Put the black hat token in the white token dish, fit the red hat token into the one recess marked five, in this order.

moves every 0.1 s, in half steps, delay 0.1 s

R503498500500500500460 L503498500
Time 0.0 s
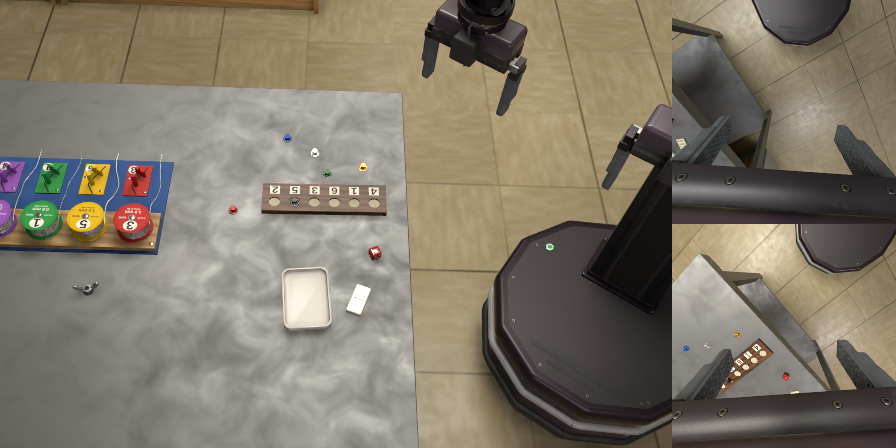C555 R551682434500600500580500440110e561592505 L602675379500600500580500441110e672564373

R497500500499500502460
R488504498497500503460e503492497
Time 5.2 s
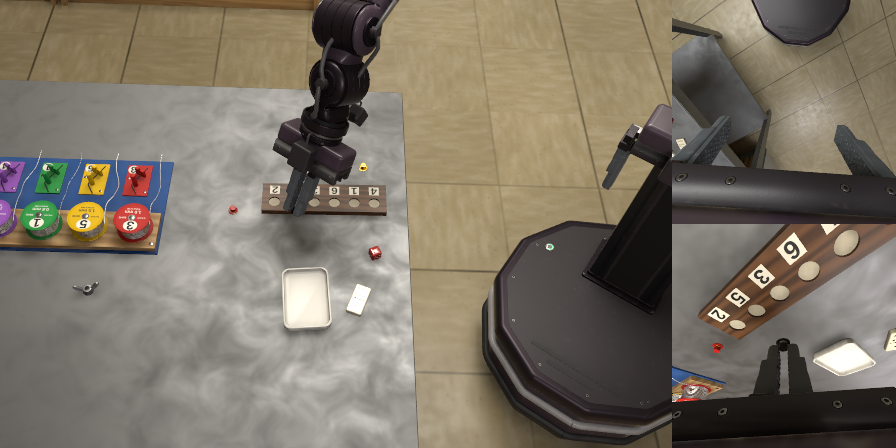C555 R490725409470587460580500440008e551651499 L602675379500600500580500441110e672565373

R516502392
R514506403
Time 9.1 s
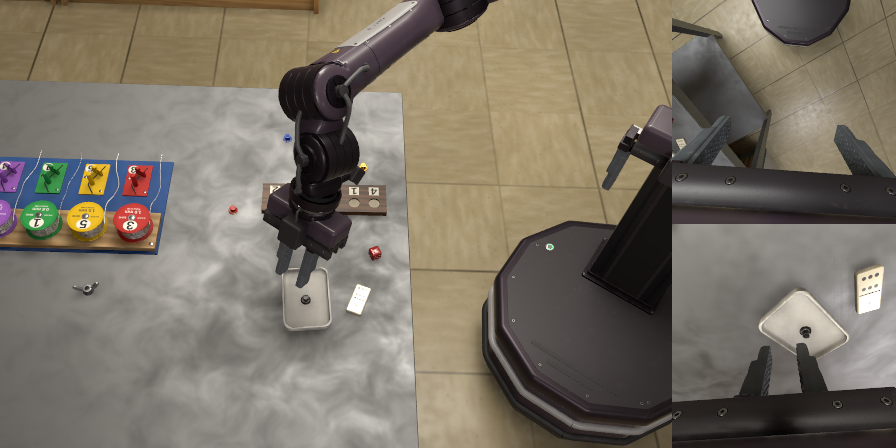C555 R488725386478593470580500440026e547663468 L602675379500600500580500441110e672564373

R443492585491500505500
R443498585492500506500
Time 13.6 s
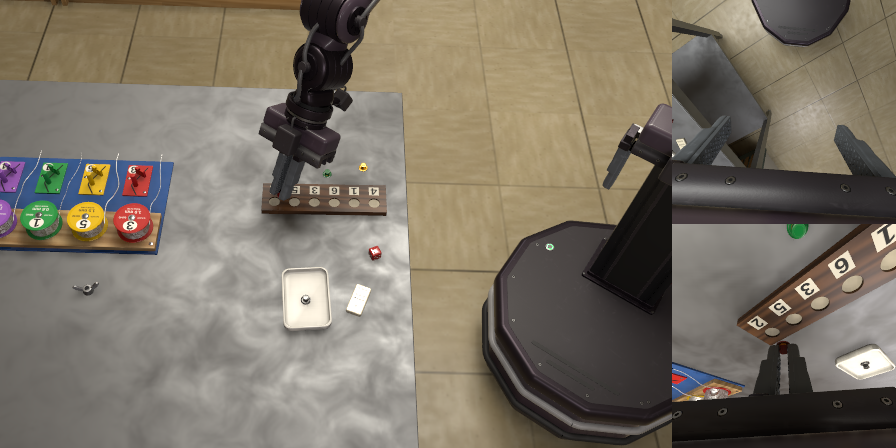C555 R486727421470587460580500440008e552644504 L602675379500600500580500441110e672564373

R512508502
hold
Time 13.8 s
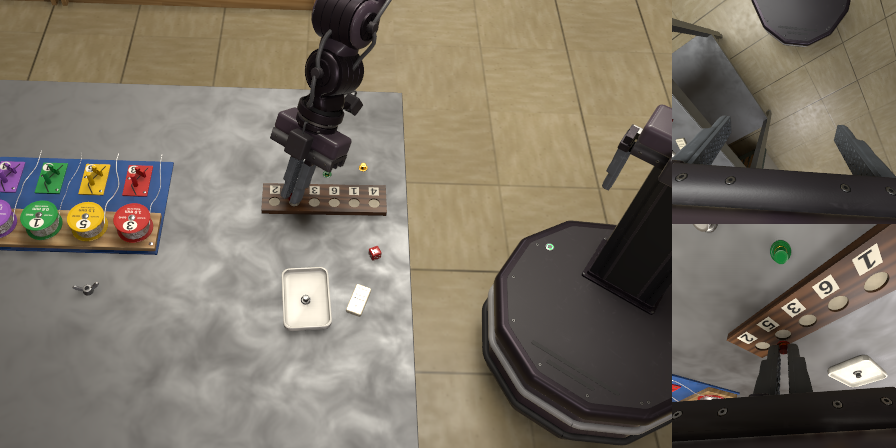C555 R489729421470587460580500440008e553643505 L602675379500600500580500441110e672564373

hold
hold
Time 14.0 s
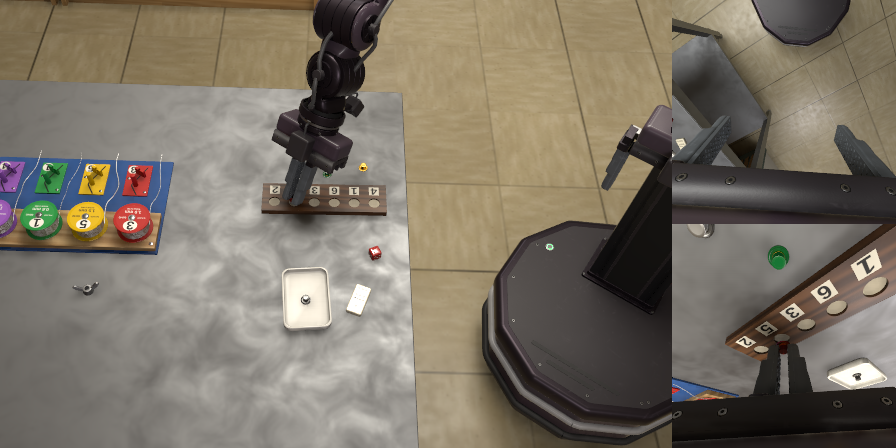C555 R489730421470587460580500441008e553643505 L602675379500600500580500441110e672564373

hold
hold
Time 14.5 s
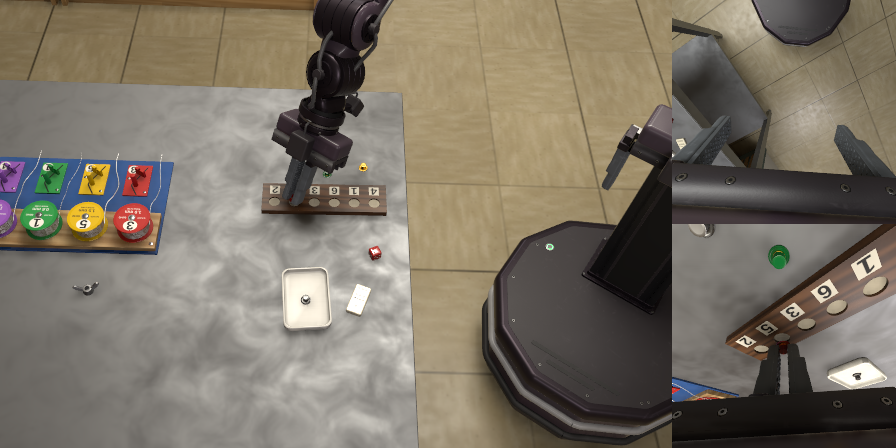C555 R489730421470587460580500441008e553643505 L602675379500600500580500441110e672564373

R503496503
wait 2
R503500503
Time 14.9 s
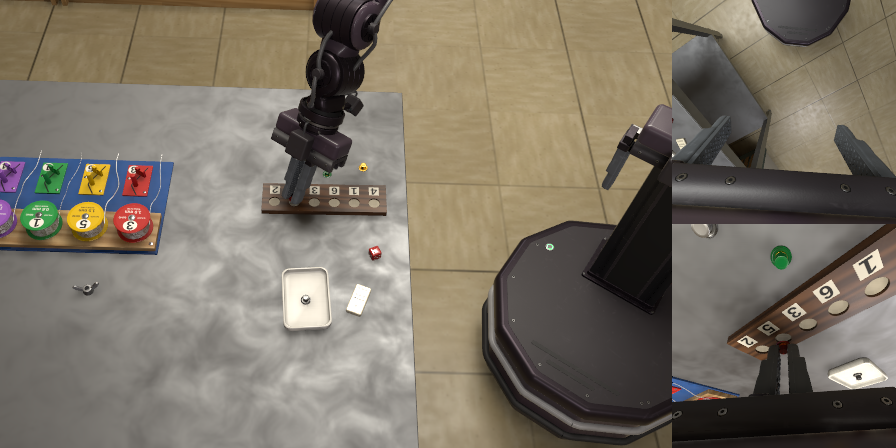C555 R489730421470587460580500441008e553643505 L602675379500600500580500441110e672564373

R505502504
R505502504
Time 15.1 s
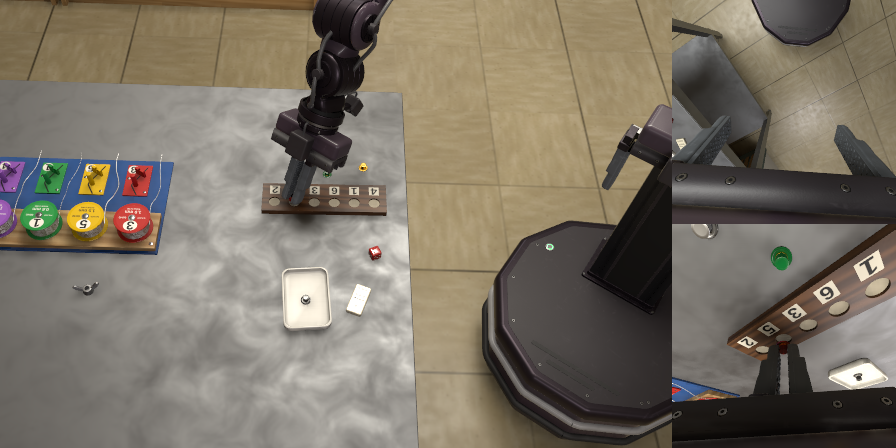C555 R489730421470587460580500441008e553643505 L602675379500600500580500441110e672564373

R504504501
R504504501
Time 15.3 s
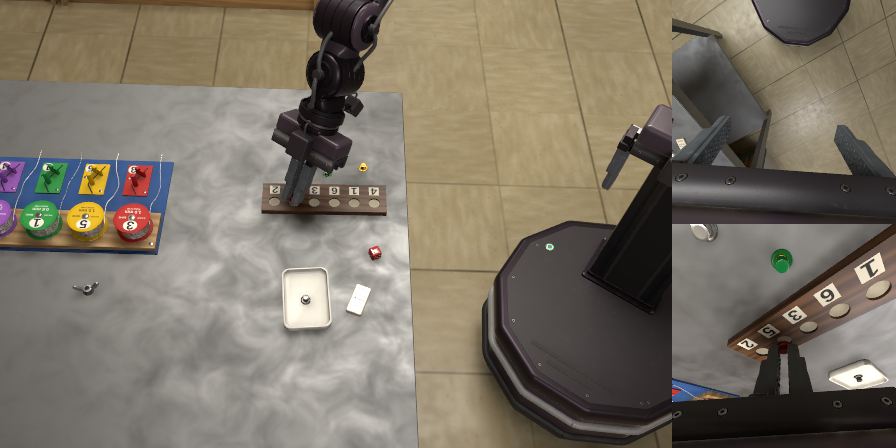C555 R489730422470587460580500441008e553643505 L602675379500600500580500441110e672564373

R503502503
R503500503
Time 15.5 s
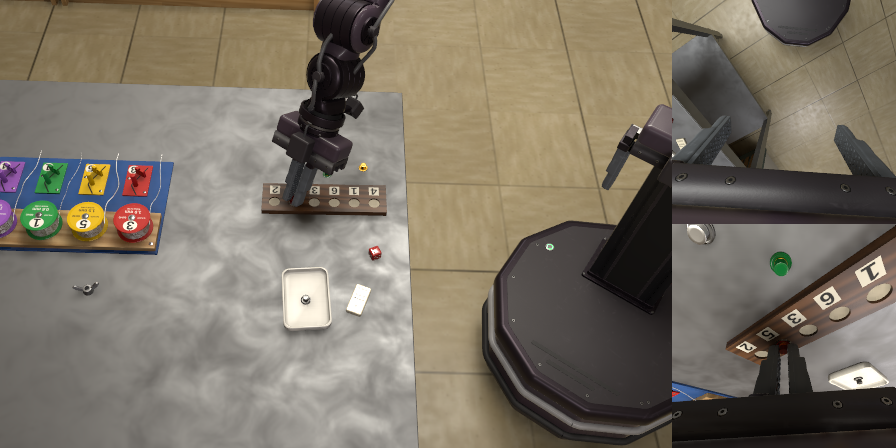C555 R489731421470587460580500441008e553644505 L602675379500600500580500441110e672564373

hold
hold
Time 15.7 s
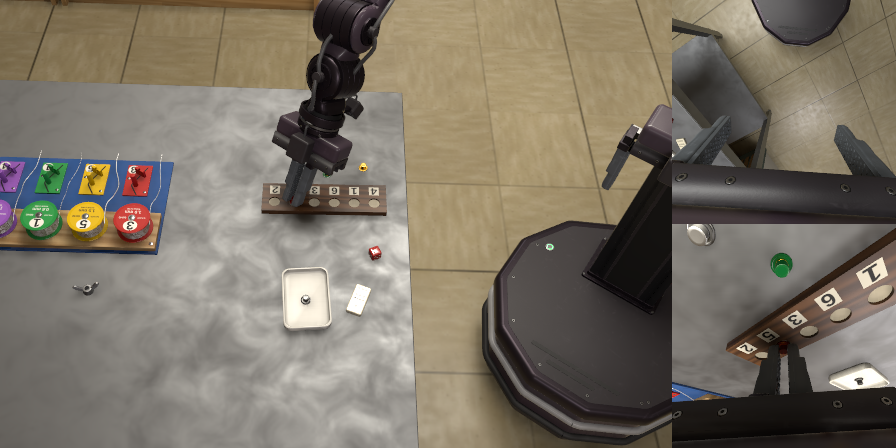C555 R489732422470587460580500441008e553644505 L602675379500600500580500441110e672564373

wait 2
R503498500499500502518
hold
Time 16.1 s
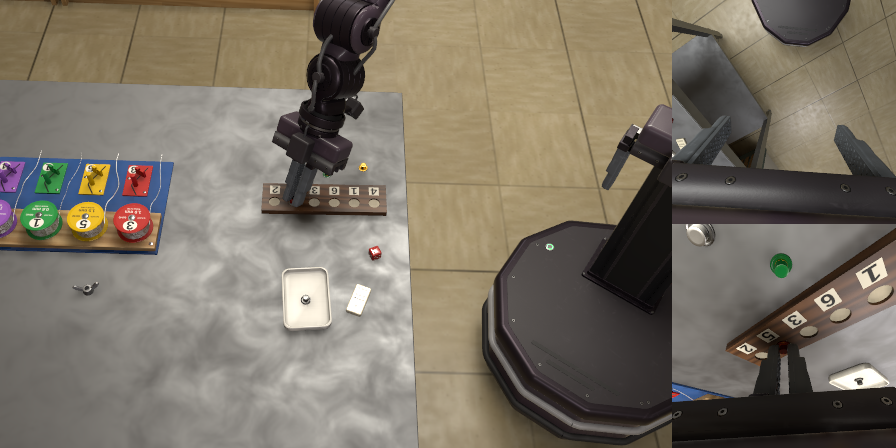C555 R489732421470587460580500441008e553644505 L602675379500600500580500441110e672564373

hold
hold
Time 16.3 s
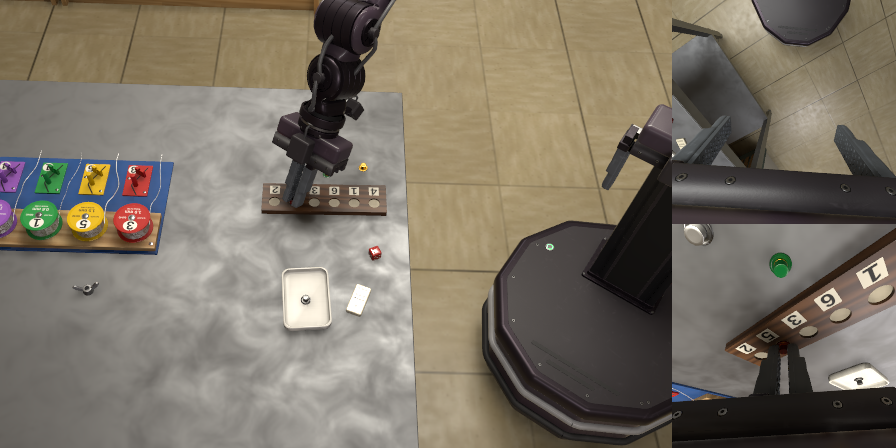C555 R489732421470586459580500441008e553644505 L602675379500600500580500441110e672564373

hold
hold
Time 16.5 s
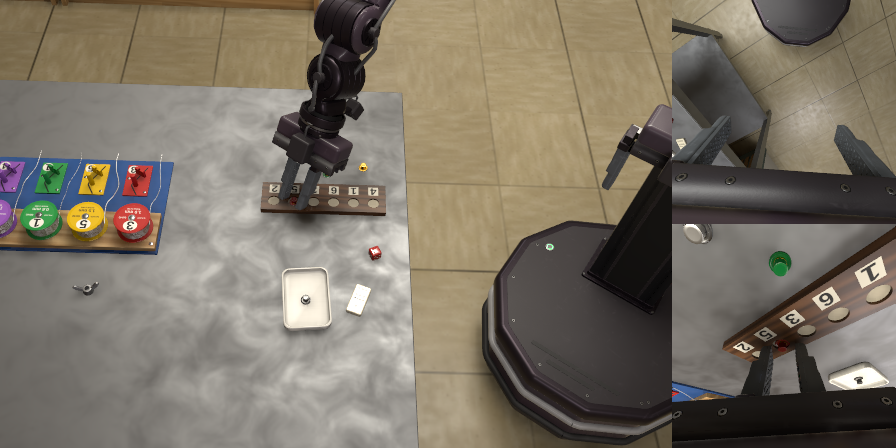C555 R489732421470586459580500441026e553644505 L602675379500600500580500441110e672564373

R503496503
R503490503
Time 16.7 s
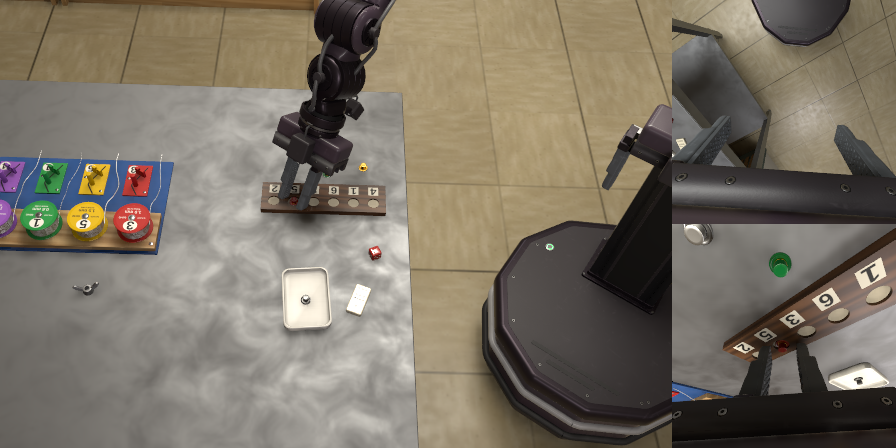C555 R489732421470586459580500441026e553644505 L602675379500600500580500441110e672564373

R503478503500500500524
R503460505
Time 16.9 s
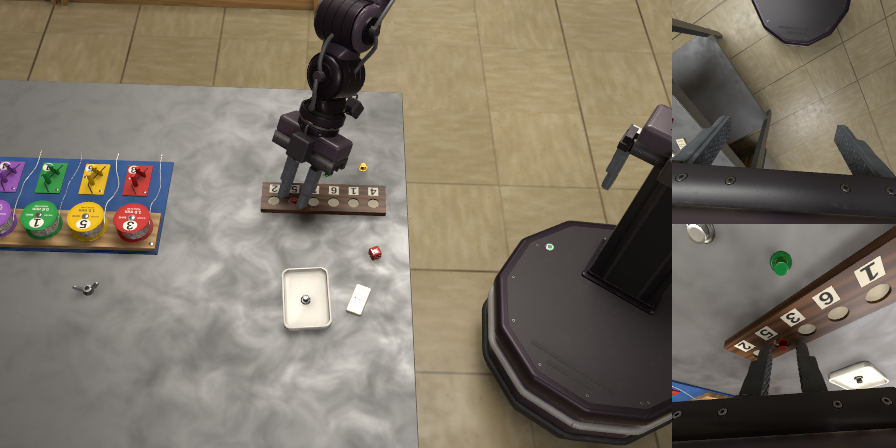C555 R489731421470586459580500440026e553643506 L602675379500600500580500441110e672564373

R506446508500500500540
R512442510500500500540
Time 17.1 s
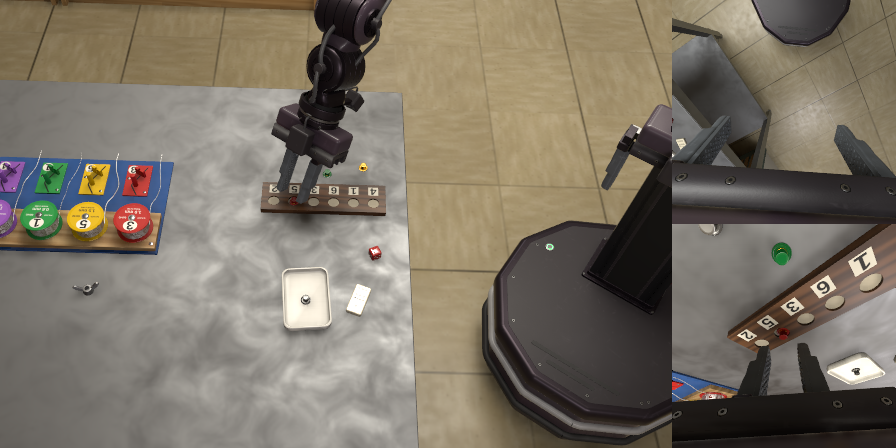C555 R489726422470586459580500440036e552639506 L602675379500600500580500441110e672564373

R520446514500498500537
R516444518
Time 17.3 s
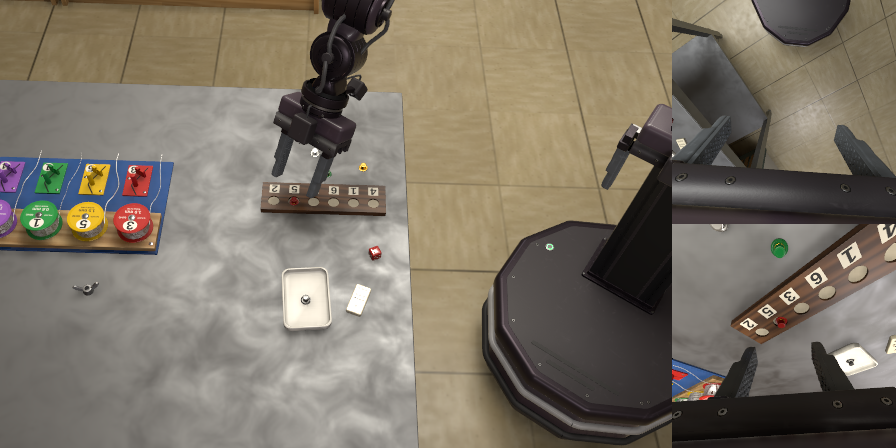C555 R490720423470587460580500441064e549622503 L602675379500600500580500441110e672564373

R518448522
R517450524
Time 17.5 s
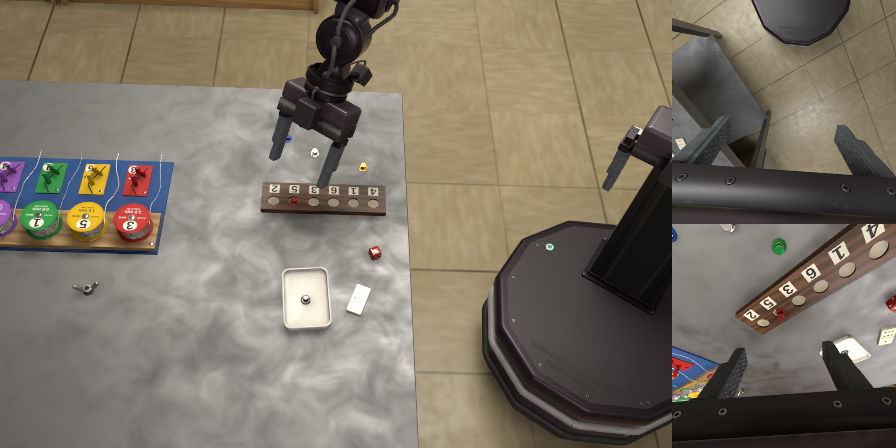C555 R492714425470586459581500441080e550611501 L602675379500600500581500441110e672564373

R512468517
hold
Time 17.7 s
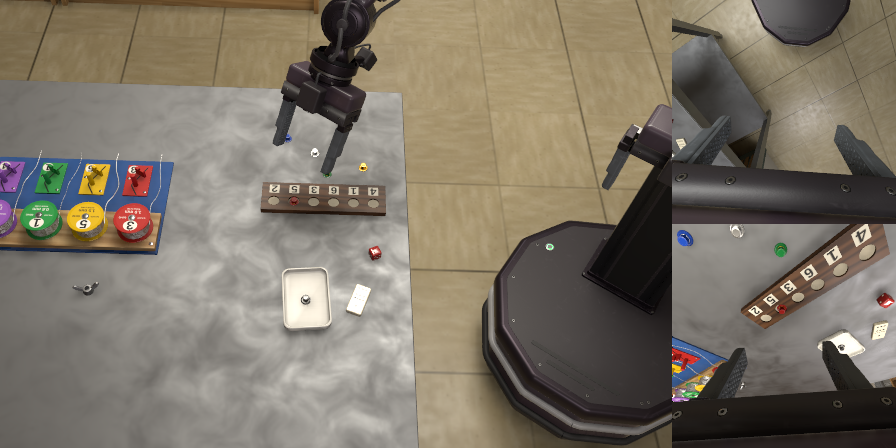C555 R493709427470586459581500441080e553604501 L602675379500600500580500441110e672564373

R504500501
hold
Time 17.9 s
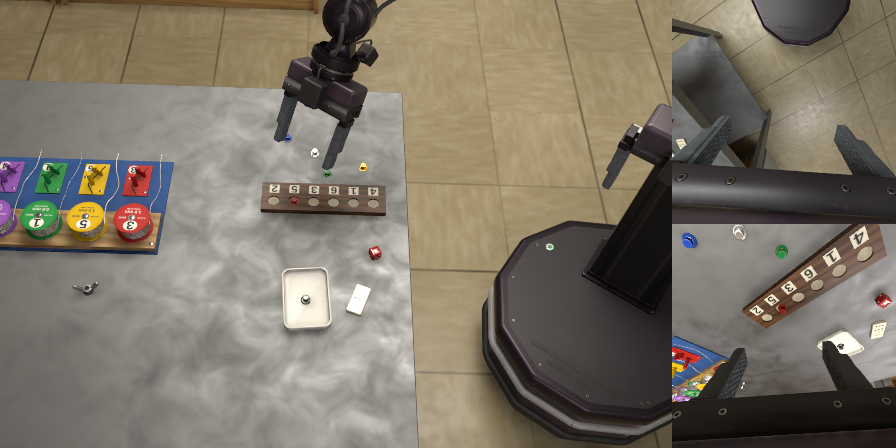C555 R494709428470586459581500441080e554602502 L602675379500600500580500441110e672564373

hold
hold
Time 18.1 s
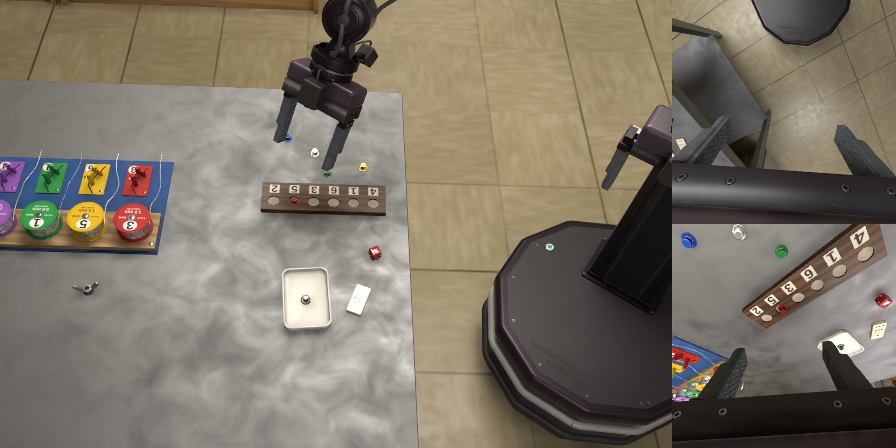C555 R494709428470586459581500441080e554602502 L602675379500600500580500441110e672564373

hold
R504496498
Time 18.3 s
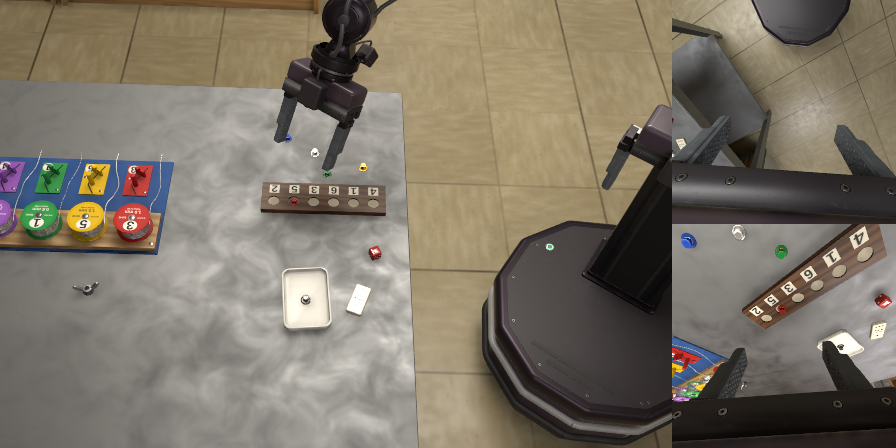C555 R494709428470586459581500441080e554602502 L602675379500600500580500441110e672564373

hold
hold
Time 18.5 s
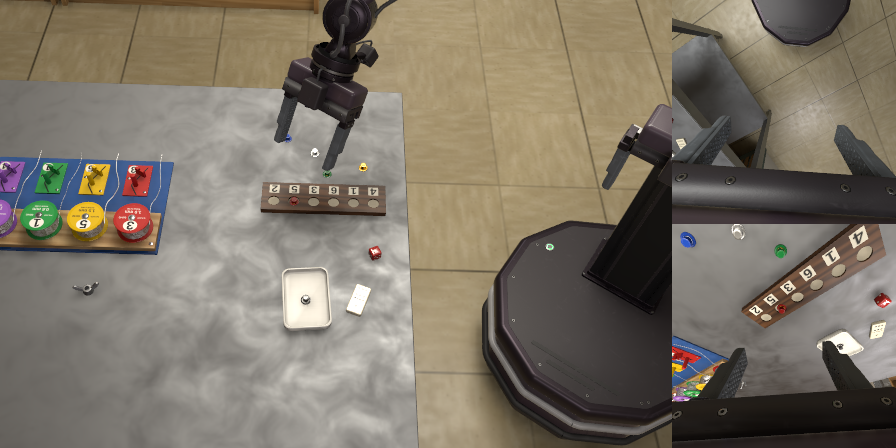C555 R494709427470586459581500441080e554602502 L602675379500600500580500441110e672564373

hold
hold
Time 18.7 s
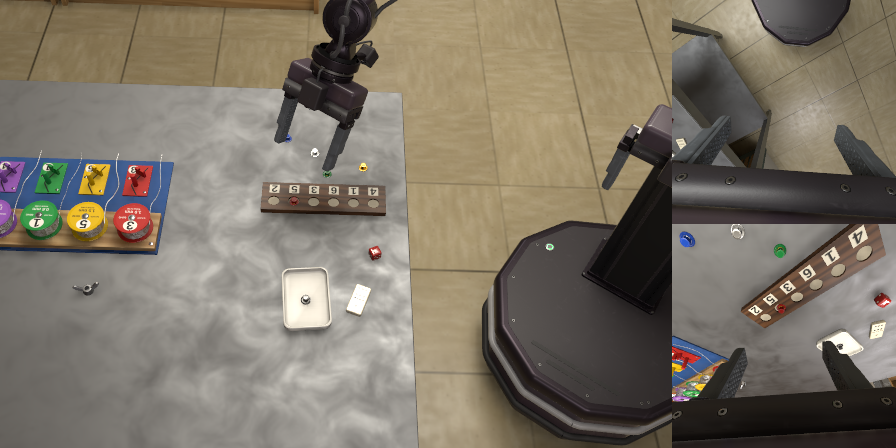C555 R494709427470586459581500441080e554602502 L602675379500600500580500441110e672564373

hold
hold
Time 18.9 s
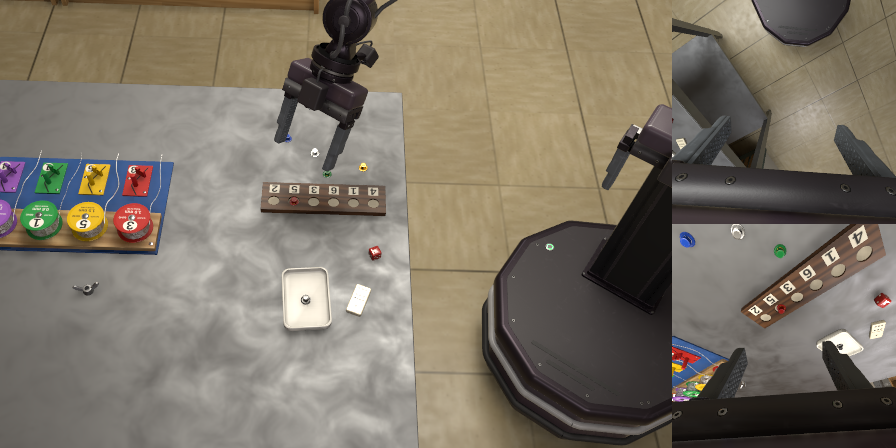C555 R494709427470586459581500441080e554602502 L602675379500600500580500441110e672564373

hold
hold
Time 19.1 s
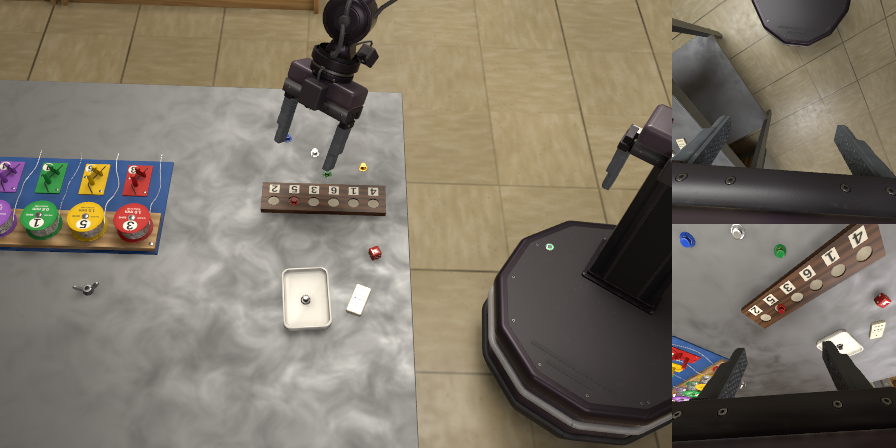C555 R494709427470586459581500441080e554602502 L602675379500600500580500441110e672564373

hold
hold
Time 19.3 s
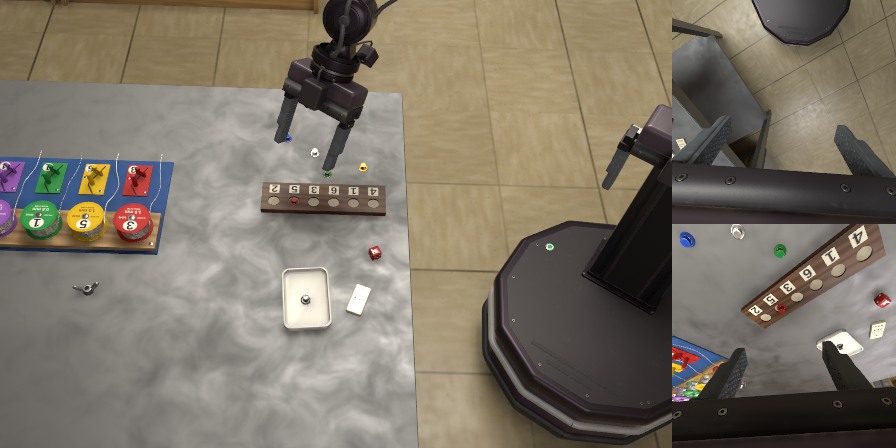C555 R494709427470586459581500441080e554602502 L602675379500600500580500441110e672564373

done
